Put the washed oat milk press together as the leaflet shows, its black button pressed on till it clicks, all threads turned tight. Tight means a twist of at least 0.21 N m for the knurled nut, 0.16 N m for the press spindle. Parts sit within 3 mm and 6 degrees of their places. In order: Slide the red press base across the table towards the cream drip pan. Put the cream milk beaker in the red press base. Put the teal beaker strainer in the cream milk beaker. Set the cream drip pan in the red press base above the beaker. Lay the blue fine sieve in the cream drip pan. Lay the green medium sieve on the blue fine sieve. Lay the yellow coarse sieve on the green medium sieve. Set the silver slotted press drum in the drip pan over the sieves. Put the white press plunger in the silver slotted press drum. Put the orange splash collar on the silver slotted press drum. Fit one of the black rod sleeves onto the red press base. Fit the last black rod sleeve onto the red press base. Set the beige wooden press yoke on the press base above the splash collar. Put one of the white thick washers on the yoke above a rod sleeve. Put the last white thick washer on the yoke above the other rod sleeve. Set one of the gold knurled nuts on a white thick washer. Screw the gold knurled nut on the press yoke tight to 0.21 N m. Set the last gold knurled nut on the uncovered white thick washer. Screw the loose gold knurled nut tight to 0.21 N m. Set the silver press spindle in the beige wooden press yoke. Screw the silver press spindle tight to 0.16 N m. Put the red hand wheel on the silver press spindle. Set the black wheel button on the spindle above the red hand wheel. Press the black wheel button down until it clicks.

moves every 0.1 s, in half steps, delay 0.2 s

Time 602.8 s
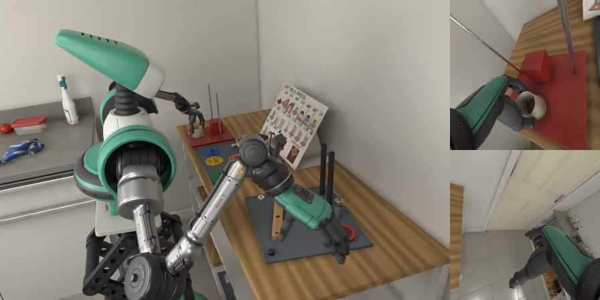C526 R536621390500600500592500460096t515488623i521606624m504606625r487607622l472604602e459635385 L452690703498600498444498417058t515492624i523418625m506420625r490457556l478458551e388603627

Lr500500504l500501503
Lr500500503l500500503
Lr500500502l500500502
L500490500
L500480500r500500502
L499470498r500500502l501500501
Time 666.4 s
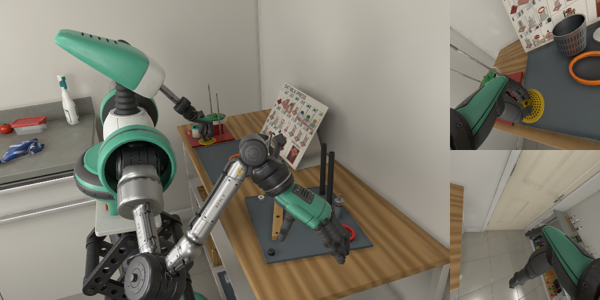C526 R536620390500600500592500460096t515488623i521606624m504606625r487607622l472604602e459635385 L466679653500600500430500429013t515466624i522438625m504439625r488444622l472442609e395567617

L479450593
L484448593
L492450596
L503454598
L522464596
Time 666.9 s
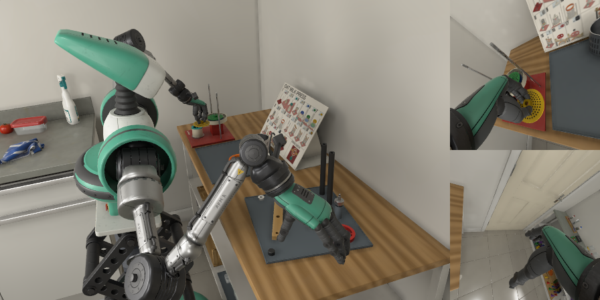C526 R536621390500600500592500460096t515488623i521606624m504606625r487607622l472604602e459635385 L459666677500600500430500429013t515466624i522438625m504439625r488444622l472442609e409557612

L541472589502502499500
L558490579
L565506565
L558520550
L544526537
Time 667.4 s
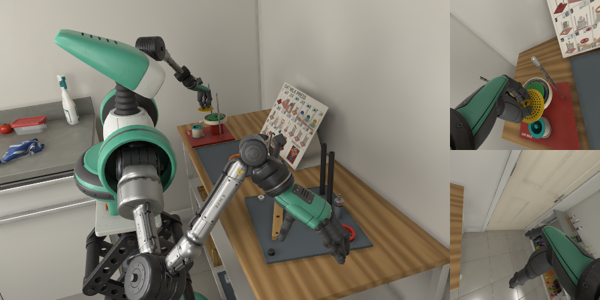C526 R536621390500600500592500460096t515488623i521606624m504606625r487607622l472604602e459635385 L466658700500600500429500429013t515466624i522438625m504439625r488444622l472442609e428566616

L523526522501498497500
L509522511
L502512504
hold
L500500500
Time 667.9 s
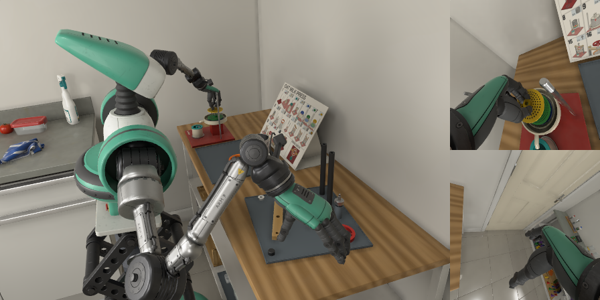C526 R536621390500600500592500460096t515488623i521606624m504606625r487607622l472604602e459635385 L476664709500600500430500429013t515466624i522438625m504439625r488444622l472442609e436580621

hold
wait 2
L497502499
L497504497497500499500
L497506497
L497508497t500485495i499511496m501507497
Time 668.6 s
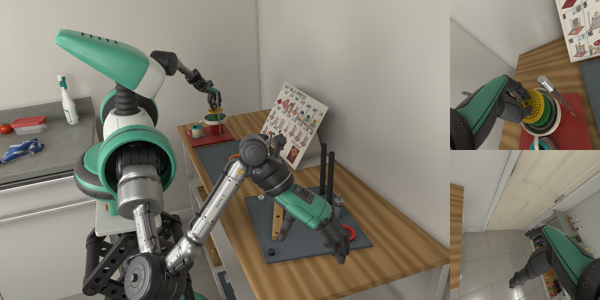C526 R536621390500600500592500460096t515488623i521606624m504606625r487607622l472604602e459635385 L476664709500600501430501429013t515466624i522438625m504439625r488444622l472442609e435580621

L497510499
L499508498
L500508500
L500510500
L500512500
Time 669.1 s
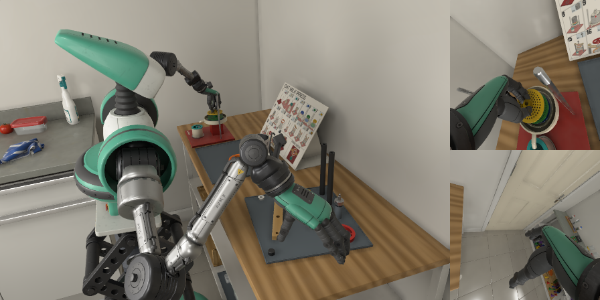C526 R536621390500600500592500460096t515488623i521606624m504606625r487607622l472604602e459635385 L475667709501600499430500429013t515466624i522438625m504439625r488444622l472442609e435581622

L499512498
L499510498
L500510500
Lt502484495i499509497
L500502500
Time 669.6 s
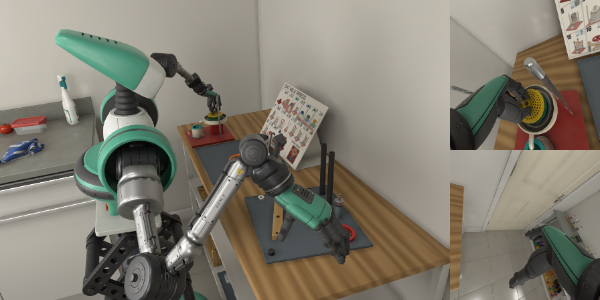C526 R536621390500600500592500460096t515488623i521606624m504606625r487607622l472604602e459635385 L475670708501600499430500429013t514467624i522438625m504439625r488444622l472442609e435582622

hold
hold
Lt501492498i499505499m500504499
Lt499500500i500501500m500501500
Lt500501500i500499500m500499500r500499500l500499500
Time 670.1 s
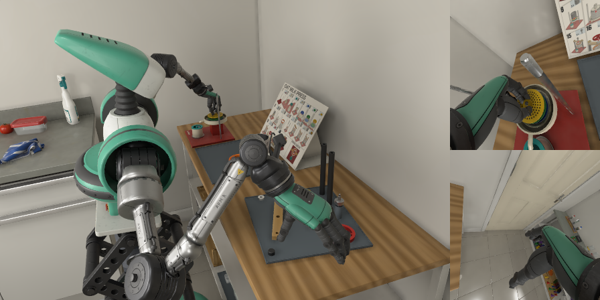C526 R536621390500600500592500460096t515488623i521606624m504606625r487607622l472604602e459635385 L475670708501600499430500429013t515467624i522438625m504439625r488444622l472442609e435583622

Lt500501500i500499500m500498500r500498500l500498500
Lt500502500i500498500m500497500r500497500l500497500
Lt500503500i500497500m500497500r500496500l500496500
Lt500510500i500491500m500492500r500489500l500491500
Lt501517499i500486500m500487500r500485500l500484500
Lt501524498i500482500m500484500r500481500l499482501
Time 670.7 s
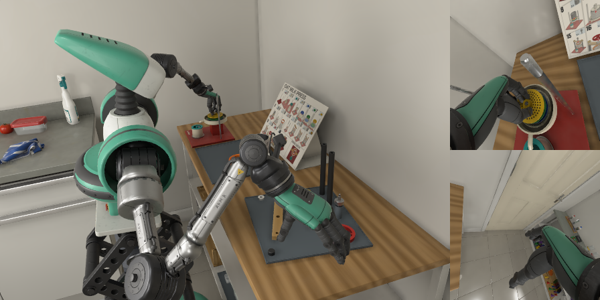C526 R536621390500600500592500460096t515488623i521606624m504606625r487607622l472604602e459635385 L475670708501600499430500429019t514469625i522435625m504436626r488441622l472439609e435583622

Lt501528497i500482500m500482500r500479500l500478500
Lt500520499i499482500m500482500r500483500l501483498
L500500500t500514501i499482500m500482500r500480499l502485496
Lt500510501i500485499m500482500r500482499l501486494
Lt500509499i500487497m500485499r500482499l500488494
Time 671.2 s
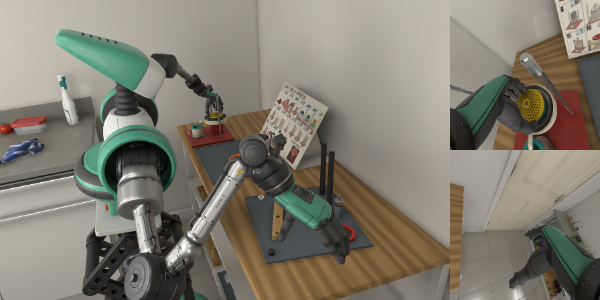C526 R536621390500600500592500460096t515488623i521606624m504606625r487607622l472604602e459635385 L475670708501600499430500429074t516501623i521411626m504413626r488415622l472412609e435583622

Li500494498l499491495
hold
hold
hold
hold
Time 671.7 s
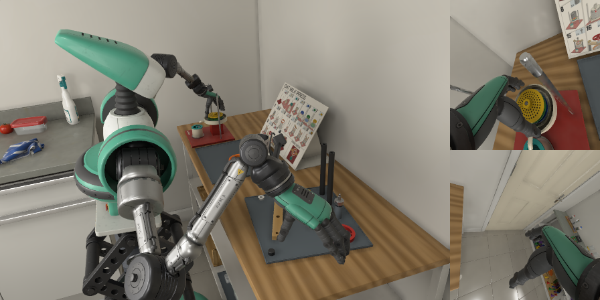C526 R536621390500600500592500460096t515488623i521606624m504606625r487607622l472604602e459635385 L475671708501600499430500429096t515513622i521393624m504393625r487392621l472395602e435583622

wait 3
L497488499
L493468494
L480454476500502500500
L456454448
L438460427500502500500
L433466416500502500500
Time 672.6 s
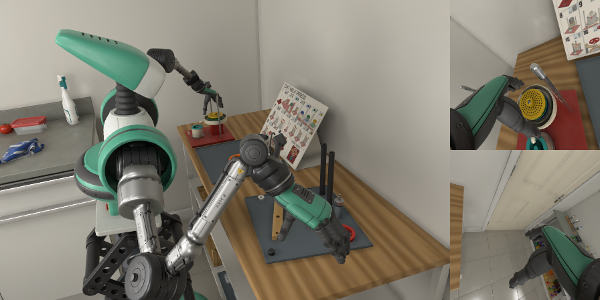C526 R536621390500600500592500460096t515488623i521606624m504606625r487607622l472604602e459635385 L472664705501600499429500429096t515513622i521393624m504392625r487392621l472395602e433577621

L437472410501504502500
L441478406
L457484401
L477488398498502501500
L509496401498504501500
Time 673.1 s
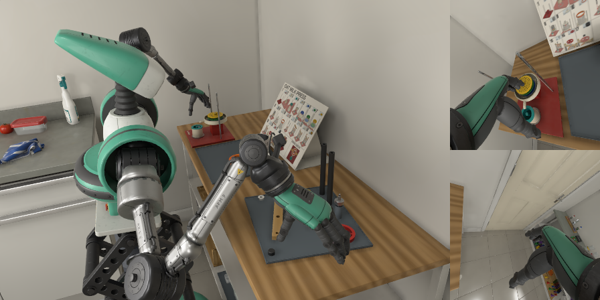C526 R536621390500600500592500460096t515488623i521606624m504606625r487607622l472604602e459635385 L457657683501600501428501431096t515513622i521393624m504392625r487392621l472395602e414556610

L545506411
L559512433
L548510460499502503500
L531506481498502501500
L525504486
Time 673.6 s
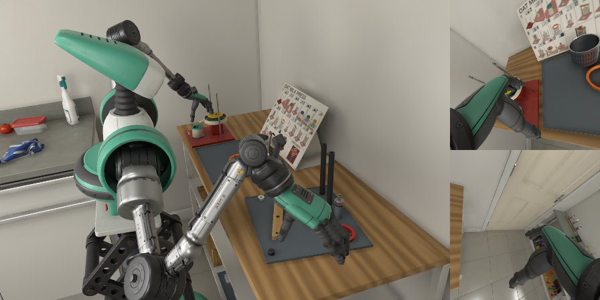C526 R536621390500600500592500460096t515488623i521606624m504606625r487607622l472604602e459635385 L464657661501600500427501432096t515513622i521393624m504392625r487392621l472395602e407548602

L523504487
L525504486500502500500
L525504488
L525504488
L542508481
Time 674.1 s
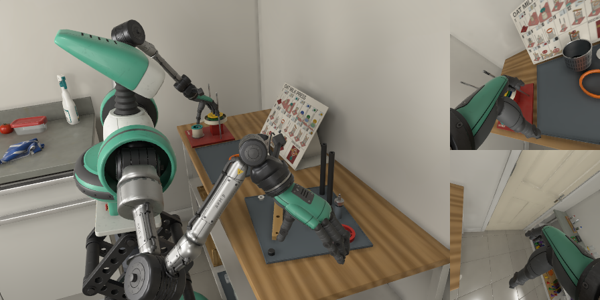C526 R536621390500600500592500460096t515488623i521606624m504606625r487607622l472604602e459635385 L471658658501600500426500433096t515513622i521393624m504392625r487392621l472395602e411548602

L573512466500502500500e533512514
L595516458e537522523
L602518458500504500500e528534533
L603518461e520548544
L601516462499502498500e515560552
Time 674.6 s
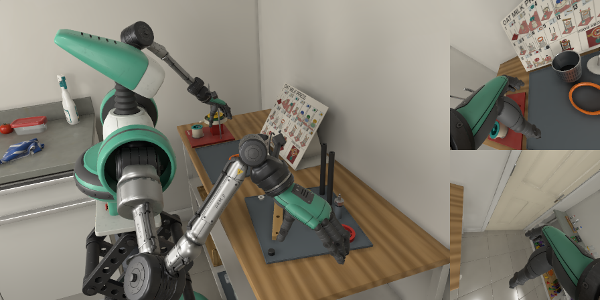C526 R536621390500600500592500460096t515488623i521606624m504606625r487607622l472604602e459635385 L487661650500600500425500434096t515513622i521393624m504392625r487392621l472395602e418551605

L602514464499502498500e521568554
L600516465500504500500e533572547
L599518467e548568533
L595520467e557560518
L578518473501502497500e553544506
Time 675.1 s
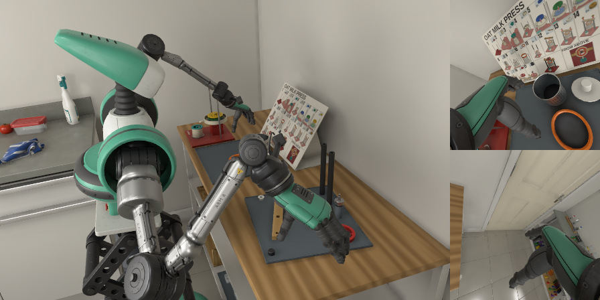C526 R536621390500600500592500460096t515488623i521606624m504606625r487607622l472604602e459635385 L514666641499600500423499436096t515513622i521393624m504392625r487392621l472395602e426565616

L553520482
L529514491
L511506495
L502502499499500498500
hold
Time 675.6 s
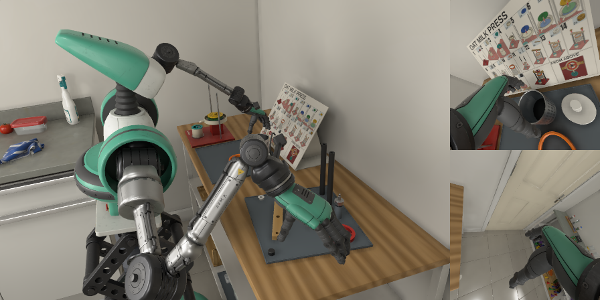C526 R536621390500600500592500460096t515488623i521606624m504606625r487607622l472604602e459635385 L528671636500600501422500437096t515513622i521393624m504392625r487392621l472395602e438575618

hold
L500498500
hold
hold
hold
hold
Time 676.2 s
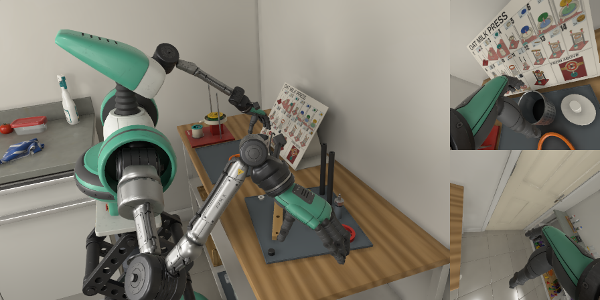C526 R536621390500600500592500460096t515488623i521606624m504606625r487607622l472604602e459635385 L529671636500600500422500437096t515513622i521393624m504392625r487392621l472395602e438575618

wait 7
L499516507
L500534513
L500546513
L501544506
L501532502
L500520500
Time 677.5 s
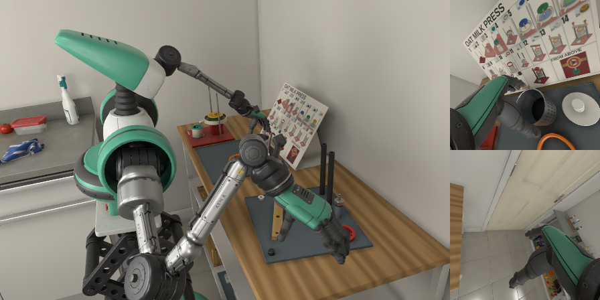C526 R536621390500600500592500460096t515488623i521606624m504606625r487607622l472604602e459635385 L528676638500600500422500437096t515513622i521393624m504392625r487392621l472395602e440578618

hold
hold
L500500500
L500500500
hold
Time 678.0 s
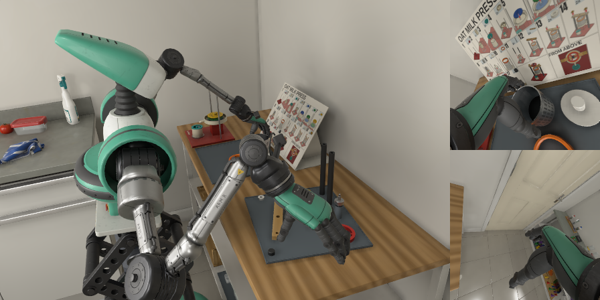C526 R536621390500600500592500460096t515488623i521606624m504606625r487607622l472604602e459635385 L528681638500600500422500437096t515513622i521393624m504392625r487392621l472395602e442581618

hold
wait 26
Lt500489502i500503501m500504500r500505500l500501501
Lt500488502i500508502m500510500r500510500l500505503
Lt500489502i500510502m500512501r500512500l500507504
Lt500493501i500509501m500513501r500512500l501507504
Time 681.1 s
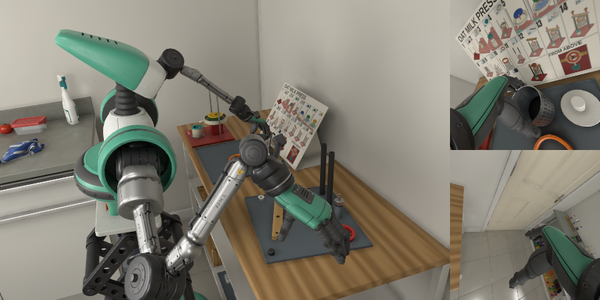C526 R536621390500600500592500460096t515488623i521606624m504606625r487607622l472604602e459635385 L529681638500600500422500437096t515508623i521395624m504394625r488395621l472395602e442581618

Lt500499500i500503500m500505500r500506500
Lt500492501i500501501m501500500l500505502
Lt500483502i500504502m500501500
Lt500475501i500509502m500504500
Li500512502m500506500
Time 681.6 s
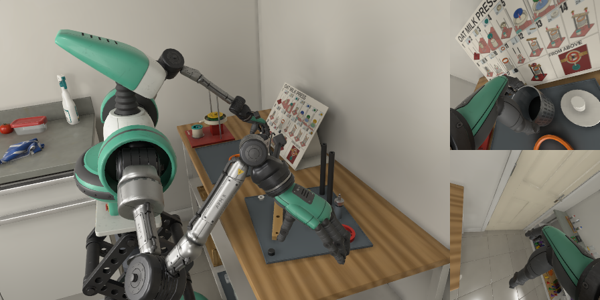C526 R536621390500600500592500460096t515488623i521606624m504606625r487607622l472604602e459635385 L529681638500600500422500437086t516503624i521402626m504403625r488407621l473406607e442581618

Lt500479500m500507500r500502501
Lr500503501
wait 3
L500498500
L500496500
L499490503
L495474513
L488456532
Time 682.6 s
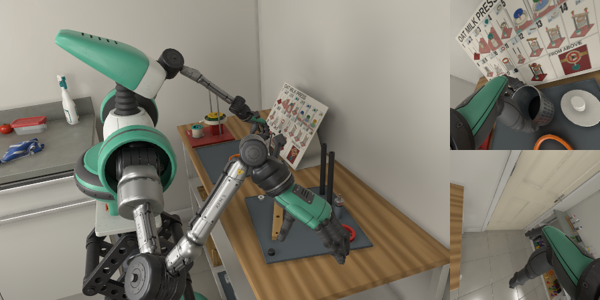C526 R536621390500600500592500460096t515488623i521606624m504606625r487607622l472604602e459635385 L528681638500600500422500437084t515501625i521401626m504402625r487408622l473409609e442581618

L480440558
L472434579
L470434589
L469438591
L469438591t501479500i498512501
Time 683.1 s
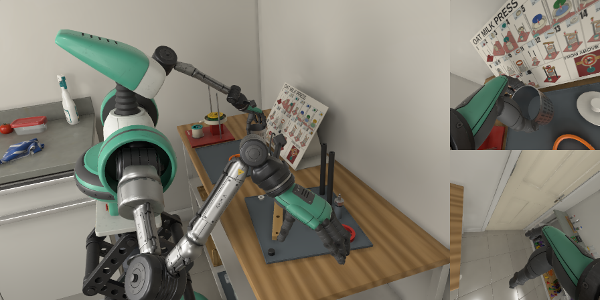C526 R536621390500600500592500460096t515488623i521606624m504606625r487607622l472604602e459635385 L525670649500600500422500437084t515501625i521401626m504402625r487408622l473409609e434578621

L469438589
L467438590
L467440590
L464440589
L461442588
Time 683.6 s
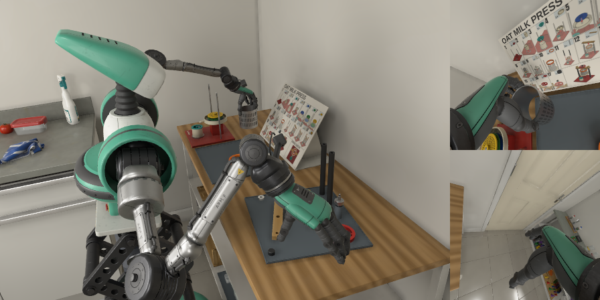C526 R536621390500600500592500460096t515488623i521606624m504606625r487607622l472604602e459635385 L517655672500600500423500437084t516500624i520402625m503402625r487408622l473409609e423583625

L459442587500500500500
L455444584
L446448580
L435458574
L418480560
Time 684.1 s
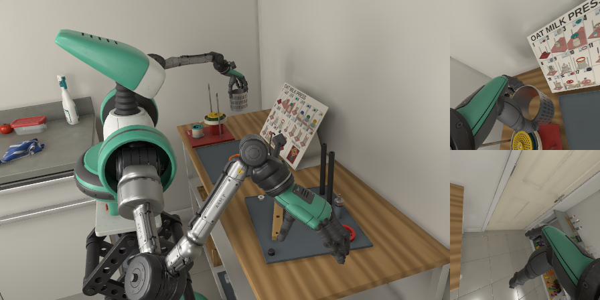C526 R536621390500600500592500460096t515488623i521606624m504606625r487607622l472604602e459635385 L507640695500600500423500437084t516500624i520402625m503402625r487408622l473409608e423587626

L406504544
L404530527501500502500t499479500i500511502m501507500r501502500l500497499
L417544512
L439550502
L457544498
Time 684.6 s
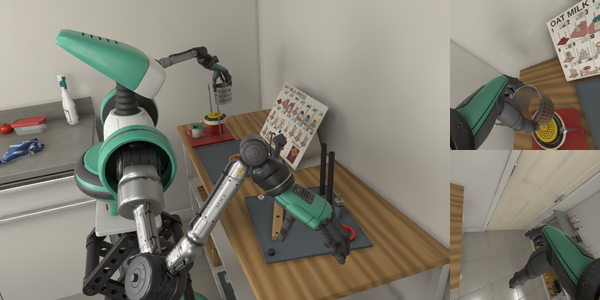C526 R536621390500600500592500460096t515488623i521606624m504606625r487607622l472604602e459635385 L486638709500600500423500437084t516500624i520402625m503402625r487408622l473408608e416591628

L475534498
L488522499
L497508499
hold
hold
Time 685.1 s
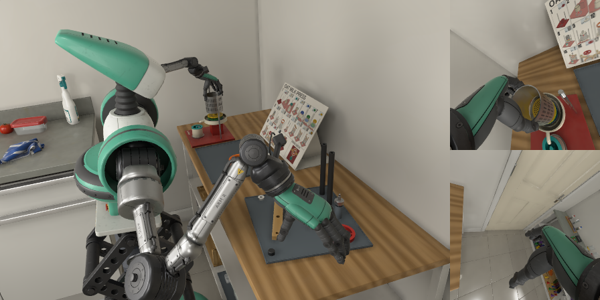C526 R536621390500600500592500460096t515488623i521606624m504606625r487607622l472604602e459635385 L476649709500600500422500437084t515500624i521402625m504402625r488408622l472406607e405598629

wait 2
L499500498
L499504498
L499506498
L501508497
L501510497
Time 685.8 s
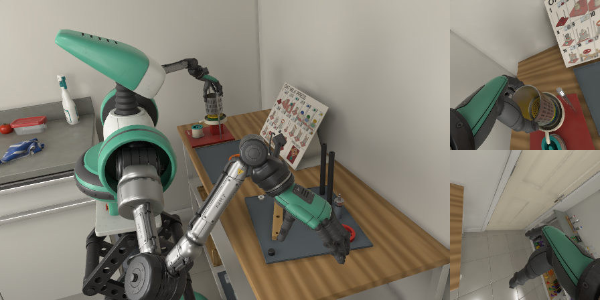C526 R536621390500600500592500460096t515488623i521606624m504606625r487607622l472604602e459635385 L476650709500600500422500437084t515500624i521402626m504402625r488408622l472406607e404598629

L502510499503500501500
L500508500
L500508500
L499510498
L499510498
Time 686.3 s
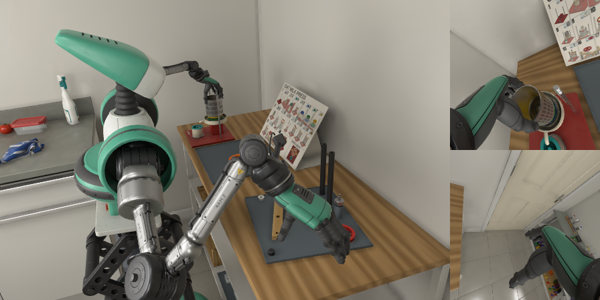C526 R536621390500600500592500460096t515488623i521606624m504606625r487607622l472604602e459635385 L476653709499600501422500437084t515500624i521402626m504402625r488408622l473406607e404599630

L500510500
L500510500
L500510500
L499510498
L500510500
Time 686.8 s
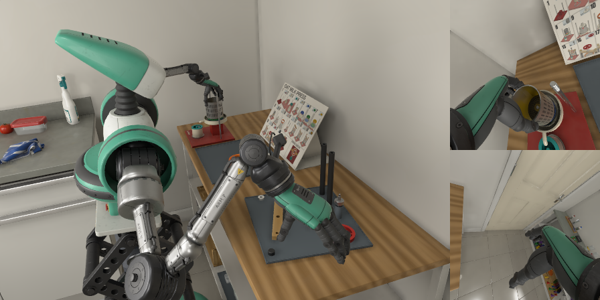C526 R536621390500600500592500460096t515488623i521606624m504606625r487607622l472604602e459635385 L476656709499600501422500437084t515500624i521402626m504402625r488408622l473406607e404599630

L500510500
L500508500
L499508498
L499510498
L500510500
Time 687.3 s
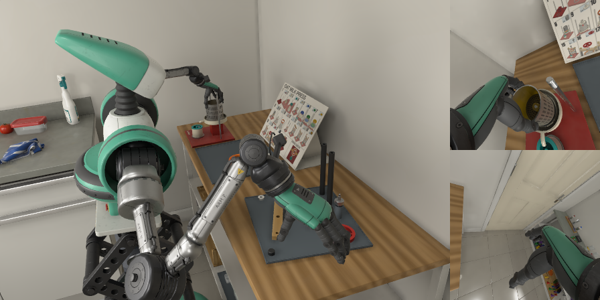C526 R536621390500600500592500460096t515488623i521606624m504606625r487607622l472604602e459635385 L476659709499600501422500437084t515500624i521402626m504402625r488408622l473406607e404600630

L500508500
L500504500
Lt501479501
hold
hold
Lt500486501i499508501m500505500r500501500
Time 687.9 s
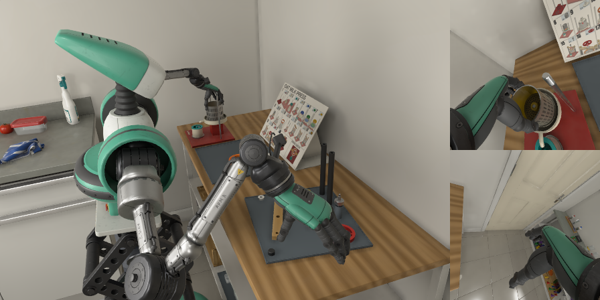C526 R536621390500600500592500460096t515488623i521606624m504606625r487607622l472604602e459635385 L476661709499600501422500437084t516501625i521402626m504402625r488408622l473406607e405600630

Lt500497500i500502500m500501500
Lt500501500i500499500m500499500r500499500l500499500
Lt500501500i500498500m500498500r500498500l500498499
Lt500501500i500498500m500498500r500497500
Lt500502500i500498500m500497500r500497500l500496498
Lt500508499i500494499m500493500r500491500l500492496
Li500493498m500495500r500491500l499490495
Li500496499r500492500l499493496
L500500500i500501500l499495497
